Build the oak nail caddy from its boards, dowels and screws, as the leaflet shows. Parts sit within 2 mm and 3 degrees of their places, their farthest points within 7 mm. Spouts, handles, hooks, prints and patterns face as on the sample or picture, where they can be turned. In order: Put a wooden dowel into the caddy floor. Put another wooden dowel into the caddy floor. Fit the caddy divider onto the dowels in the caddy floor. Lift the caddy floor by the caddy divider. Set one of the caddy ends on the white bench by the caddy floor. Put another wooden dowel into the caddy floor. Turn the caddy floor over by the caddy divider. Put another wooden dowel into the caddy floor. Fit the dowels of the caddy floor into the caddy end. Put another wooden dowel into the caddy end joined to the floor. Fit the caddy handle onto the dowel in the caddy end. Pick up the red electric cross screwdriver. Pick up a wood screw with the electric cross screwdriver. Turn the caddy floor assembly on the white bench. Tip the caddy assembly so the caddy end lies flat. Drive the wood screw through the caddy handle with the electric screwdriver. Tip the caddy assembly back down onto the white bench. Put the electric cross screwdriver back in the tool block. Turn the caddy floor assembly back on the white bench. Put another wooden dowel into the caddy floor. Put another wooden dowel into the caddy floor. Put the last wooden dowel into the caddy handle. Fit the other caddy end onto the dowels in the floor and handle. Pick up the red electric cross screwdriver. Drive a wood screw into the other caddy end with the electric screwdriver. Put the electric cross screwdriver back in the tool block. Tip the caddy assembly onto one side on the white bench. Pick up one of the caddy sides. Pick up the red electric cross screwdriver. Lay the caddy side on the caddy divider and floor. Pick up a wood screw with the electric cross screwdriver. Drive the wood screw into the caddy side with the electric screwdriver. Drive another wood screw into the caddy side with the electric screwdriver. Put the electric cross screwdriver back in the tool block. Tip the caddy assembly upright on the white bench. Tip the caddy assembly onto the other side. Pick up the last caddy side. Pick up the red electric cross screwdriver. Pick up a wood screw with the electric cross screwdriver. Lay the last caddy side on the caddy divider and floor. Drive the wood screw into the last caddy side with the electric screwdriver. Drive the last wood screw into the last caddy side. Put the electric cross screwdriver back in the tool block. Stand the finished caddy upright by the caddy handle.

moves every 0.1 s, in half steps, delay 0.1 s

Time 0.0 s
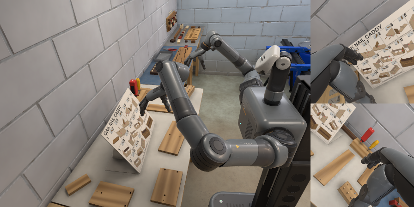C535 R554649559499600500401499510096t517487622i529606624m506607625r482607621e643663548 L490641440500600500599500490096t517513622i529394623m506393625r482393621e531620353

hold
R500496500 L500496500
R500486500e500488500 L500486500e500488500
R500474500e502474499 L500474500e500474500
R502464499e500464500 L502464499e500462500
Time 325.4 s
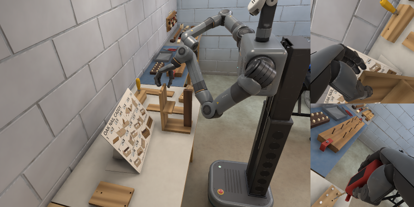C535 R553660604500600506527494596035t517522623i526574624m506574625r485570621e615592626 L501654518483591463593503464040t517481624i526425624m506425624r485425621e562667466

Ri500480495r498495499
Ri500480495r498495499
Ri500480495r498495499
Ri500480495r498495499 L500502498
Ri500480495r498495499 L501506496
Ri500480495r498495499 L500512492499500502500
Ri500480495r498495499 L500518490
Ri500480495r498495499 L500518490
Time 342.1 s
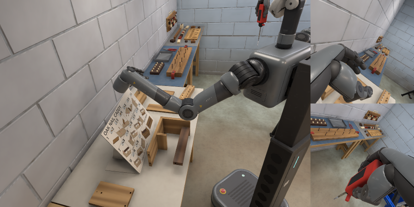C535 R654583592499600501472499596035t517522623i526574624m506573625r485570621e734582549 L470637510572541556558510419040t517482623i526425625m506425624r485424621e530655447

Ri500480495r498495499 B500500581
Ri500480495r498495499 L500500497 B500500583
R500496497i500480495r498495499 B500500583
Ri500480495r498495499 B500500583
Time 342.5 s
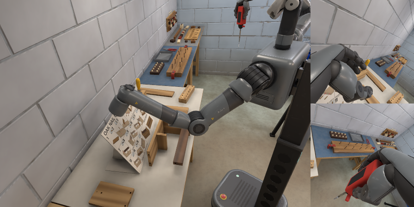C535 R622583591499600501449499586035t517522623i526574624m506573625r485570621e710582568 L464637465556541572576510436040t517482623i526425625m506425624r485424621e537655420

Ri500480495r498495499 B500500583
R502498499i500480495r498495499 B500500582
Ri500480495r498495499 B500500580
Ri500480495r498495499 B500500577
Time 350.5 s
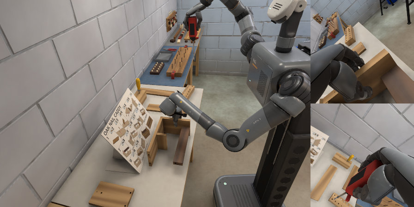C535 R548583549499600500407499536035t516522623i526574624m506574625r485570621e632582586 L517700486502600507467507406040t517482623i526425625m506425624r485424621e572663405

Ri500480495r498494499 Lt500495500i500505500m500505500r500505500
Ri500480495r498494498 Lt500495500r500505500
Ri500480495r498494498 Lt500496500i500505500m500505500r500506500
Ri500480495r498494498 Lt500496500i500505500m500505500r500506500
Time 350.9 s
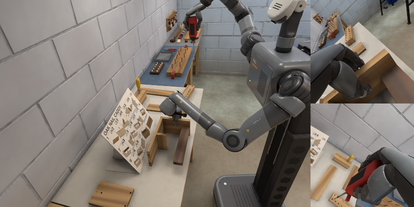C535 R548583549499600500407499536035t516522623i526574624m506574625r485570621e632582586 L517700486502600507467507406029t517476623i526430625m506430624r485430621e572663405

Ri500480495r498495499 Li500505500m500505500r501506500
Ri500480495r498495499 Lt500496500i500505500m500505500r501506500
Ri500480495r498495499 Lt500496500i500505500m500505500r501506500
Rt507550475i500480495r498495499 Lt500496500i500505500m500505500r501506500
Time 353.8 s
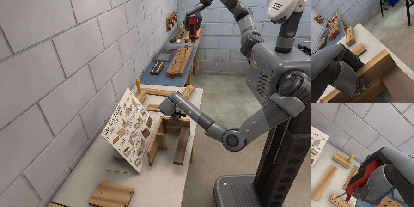C535 R548583549499600500407499536035t517522623i526574624m506574625r485570621e631582586 L517698487504599510468511406009t516466623i525440625m506441624r486442621e572663405

Ri500480495r498495499 L504448512518500496500
Ri500480495r498495499 L508446522520500496500e492492488
Ri500480495r498495499 L511446534522500496500e490492492
Ri500480495r498495499 L513444544524500494500e492492500
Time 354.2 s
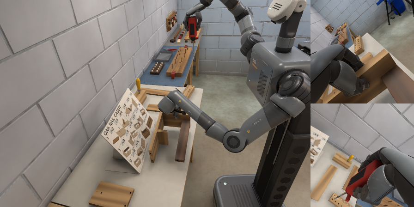C535 R548583549499600500407499536035t517522623i526574624m506574625r485570621e631582586 L518690490507597522468523408009t516466623i525440625m506441624r487443621e572662404

Ri500480495r498495499 L515442552526500494500e490490504
Ri500480495r498495499 L517442556528500494500e488488504
Ri500480495r498495499 L517444556528500492500e490488506
Ri500480495r498495499 L517444554530500491500t509453470r500507497e490490508
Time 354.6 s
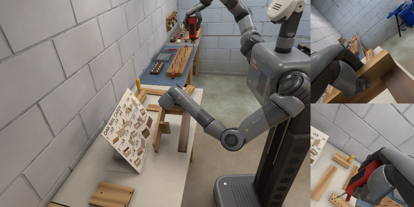C535 R548583549499600500407499536035t517522623i526574624m506574625r485570621e631583586 L520678502511591540470541414009t517467623i525440625m506442624r487443621e570660405

Ri500480495r498495499 L515444548532500493500e492490504
Ri500480495r498495499 L511446532534500491500e496494498
Ri500480495r498495499 L504450508534500491500e502502492
Ri500480495r498495499 L496454476534500491500e514514488
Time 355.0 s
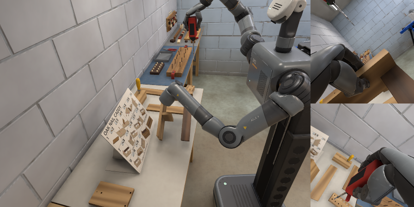C535 R548583550499600500407499536035t517522623i526574624m506574625r485570621e631583586 L524664513518576562474564428009t517466623i525440625m506442624r487443621e568658405

Ri500480495r498495499 L489458452536500491500e522522486
Ri500480495r498495499 L483466434536500491500e524524484
Ri500480495r498495499 L481472424534500489500e524522484
Ri500480495r498495499 L481478418532502489500e522518486
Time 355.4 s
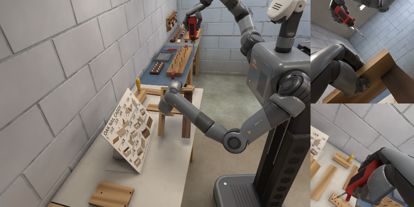C535 R548583549499600500407499536035t517522623i526574624m506574625r485570621e631583586 L521656503522557580479582447009t517466623i525440625m506442624r487443621e573663401

Ri500480495r498495499 L479486418532502491500e520516490
Ri500480495r498495499 L479492416534500491500i497531483e518514492
Rt507550475i500480495r498495499 L479498416534500489500e514510494
Ri500480495r498495499 L477506416532502489500
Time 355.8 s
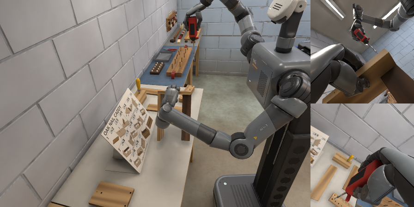C535 R548583550499600500407499536035t517522623i526574624m506574625r485570621e631582586 L516651485524533591485594470009t517466623i525440625m506441624r487443621e577666399

Ri500480495r498495499 L477512420530502491500
Ri500480495r498495499 L481516430526502492500
Ri500480495r498495499 L483518442522500492500
Ri500480495r498495499 L487518456518500494500
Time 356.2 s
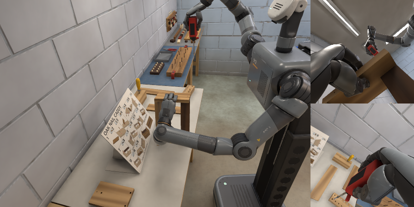C535 R548583549499600500407499536035t517522623i526574624m506574625r485570621e631582586 L512652469526511596490599491009t517466623i525440625m506441624r487443621e578667399

Ri500480495r498495499 L489520466514502494500t507454471r500506498
Ri500480495r498495499 L490520472512502494500
Ri500480495r498495499 L492520476510502496500
Ri500480495r498495499 L492518480508502496500
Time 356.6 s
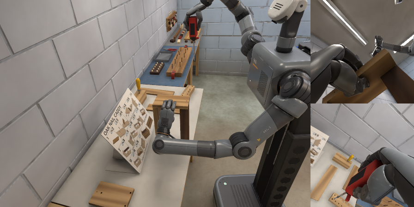C535 R548583549499600500407499536035t517522623i526574624m506574625r485570621e631582586 L510653461526499597493600503009t517466623i525440625m506441624r486442621e577666400

Ri500480495r498495499 L494516486506502496500
Ri500480495r498495499 L496514494504502496500
Ri500480495r498495499 L498512500
Ri500480495r498495499 L498510504
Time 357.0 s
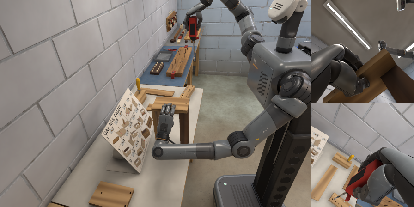C535 R548583549499600500407499536035t517522623i526574624m506574625r485570621e631582586 L509655456526492596495599510009t517466623i525440625m506441624r486442621e575665401

Ri500480495r498495499
Ri500480495r498495499
Ri500480495r498495499
Ri500480495r498495499 L500510506498500498500t504468484i498522490m500511495r500505498
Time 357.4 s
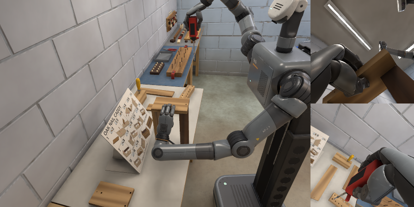C535 R548583549499600500407499536035t517522623i526574624m506574625r485570621e631582586 L509655456527492596495599510009t517466623i525440625m506441624r486442621e575665401

Ri500480495r498495499 Lt501492498i500505499m500503499r500501500
Ri500480495r498495499 L498506504t500501500i500499500m500499500r500499500
Ri500480495r498495499 L498504502498502500500t500502500i500499500m500499500r500499500
Ri500480495r498495499 L498502502500500500500i500499499m500499499r500498500
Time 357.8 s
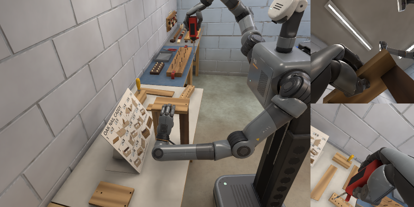C535 R548583549499600500407499536035t517522623i526574624m506574625r485570621e631582586 L509655456526492596495599510013t517468623i525438626m506439625r486441622e575665401

Ri500480495r498495499 L500498502t500502500i500498500m500498500r500498500
Ri500480495r498495499 L502496498t500505500i501494500m500494500r499492500
Ri500480495r498495499 L502498496t500511500i501490500m500488500r499489499
Ri500480495r498495499 L500500492t500516500i501486500m500484500r499489500
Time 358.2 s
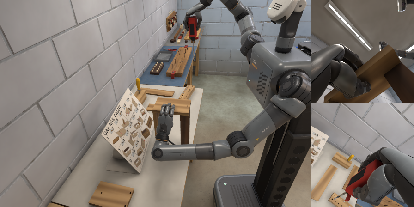C535 R548583549499600500407499536035t517522623i526574624m506574625r485570621e631582586 L508655455526492596495599510025t517475623i525432625m506433625r486433621e575665401

Ri500480495r498495499 L496504482t500517500i502484500m500482500r499487500
Ri500480495r498495499 L493504470t500516500i502483500m500482500r499484500
Ri500480495r498495499 L491502456498502496500t500512500i501487500m500487500r499484500
Ri500480495r498495499 L493500446496500490500r499488500e499496466
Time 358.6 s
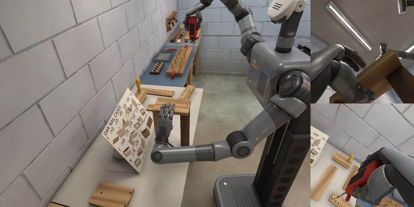C535 R548583550499600500407499536035t517522623i526574624m506574625r485570621e632582586 L507655451526492596496599510062t517492624i527415625m506414625r484418621e575664399

Ri500480495r498495499 L497498442496500484500
Ri500480495r498495499 L501496440494500476500
Ri500480495r498495499 L505492440491502470500
Ri500480495r498495499 L509492442489502466500e547526469
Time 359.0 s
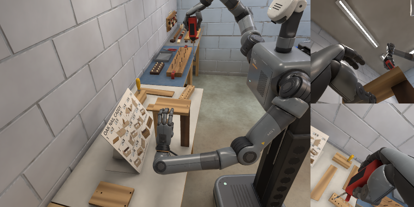C535 R548583549499600500407499536035t517522623i526574624m506574625r485570621e631583586 L506654436525493596514599504072t517498624i528410625m506409625r484410621e580666389

Ri500480495r498495499 L509492444489500466500e550528477
Ri500480495r498495499 L509492444489500466500e548524479
Ri500480495r498495499 L507490444489500466500
Ri500480495r498495499 L507490444491500466500e542510471
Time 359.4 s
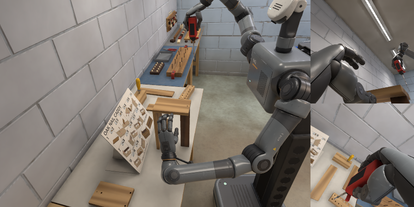C535 R548583549499600500407499536035t517522623i526574624m506574625r485570621e631583586 L508653424524495597539592495072t517498624i528410625m506409625r484409621e590671383

Ri500480495r498495499 L509490446491500466500e542510475
Ri500480495r498495499 L515494452489500464500
Ri500480495r498495499 L521496466489500464500
Ri500480495r498495499 L528500484489500466500
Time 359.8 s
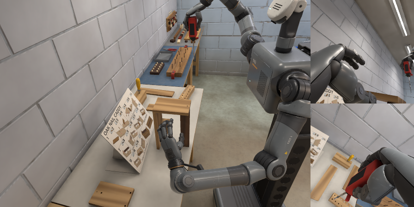C535 R548583549499600500407499536035t517522623i526574624m506574625r485570621e631583586 L510651414523496597559580490072t517498624i528410625m506409625r484409621e597672378

Ri500480495r498495499 L528506508489502466500
Ri500480495r498495499 L524514528491502466500
Ri500480495r498495499 L517520540491500466500
Ri500480495r498495499 L511522548489500466500
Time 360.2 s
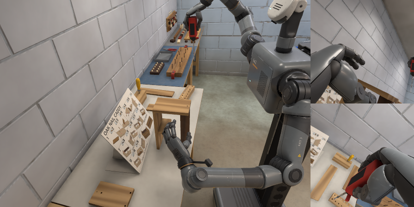C535 R548583549499600500407499536035t517522623i526574624m506574625r485570621e631583586 L516654418522497597580558483072t517498624i528410625m506409625r484409621e612673371

Ri500480495r498495499 L509524550489500466500
Ri500480495r498495499 L509524550489500466500
Ri500480495r498495499 L509524548489500466500
Ri500480495r498495499 L509524550487500466500e509478468
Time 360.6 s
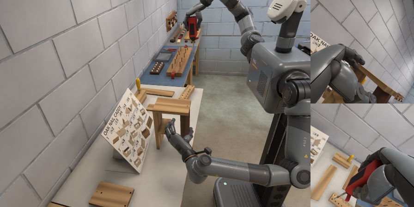C535 R548583549499600500407499536035t517522623i526574624m506574625r485570621e631583586 L518659429522499597592534479072t517498624i528410625m506409625r484409621e617671367

Ri500480495r498495499 L507524550487502466500e503472464
Ri500480495r498495499 L509524550489500466500e497474468
Ri500480495r498495499 L509522550491500470500e496476472
Ri500480495r498495499 L511518552492500474500
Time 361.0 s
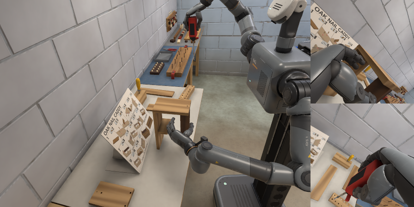C535 R548583549499600500407499536035t517522623i526574624m506574625r485570621e631583586 L519664439523501597597511477072t517498624i528410625m506409625r484409621e617667361

Ri500480495r498495499 L511512550494500482500
Ri500480495r498495499 L511508544496500490500
Ri500480495r498495499 L509504532
Ri500480495r498495499 L504500520
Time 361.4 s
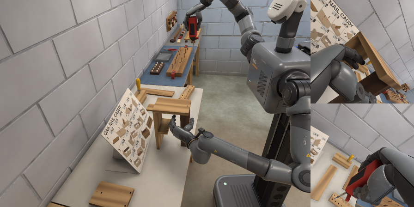C535 R548583549499600500407499536035t517522623i526574624m506574625r485570621e631583586 L521667450524502597597498476072t517498624i528410625m506409625r484409621e615663358

Ri500480495r498495499
Ri500480495r498495499
Ri500480495r498495499
Ri500480495r498495499
Ri500480495r498495499 L502500500
Ri500480495r498495499 L504502504
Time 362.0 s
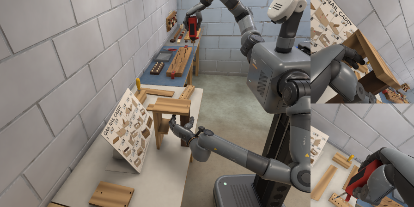C535 R548583549499600500407499536035t517522623i526574624m506574625r485570621e631583586 L522667451524502597597498476072t517498624i528410625m506409625r484409621e614663358

Ri500480495r498495499 L508504508502500500500
Ri500480495r498495499 L512504516
Ri500480495r498495499 L514504522502502502500
Ri500480495r498495499 L512504524
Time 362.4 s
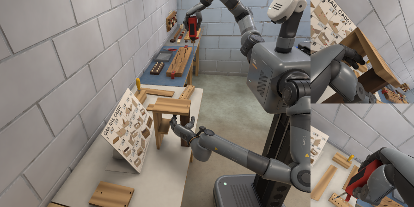C535 R548583549499600500407499536035t517522623i526574624m506574625r485570621e631583586 L523667453524501597597498476072t517498624i528410625m506409625r484409621e615664359

Ri500480495r498495499 L510502520
Ri500480495r498495499 L506500512
Ri500480495r498495499 L502500504
Ri500480495r498495499
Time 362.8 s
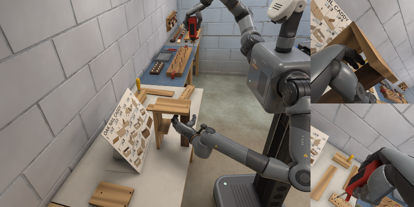C535 R548583549499600500407499536035t517522623i526574624m506574625r485570621e631583586 L525668458524501597597499476072t517498624i528410625m506409625r484409621e615665360

Ri500480495r498495499
Ri500480495r498495499
Ri500480495r498495499
Ri500480495r498495499 Lt500495500i500502500m500504500r500503500
Ri500480495r498495499 Lt500494500i500503500m500505500r500504500
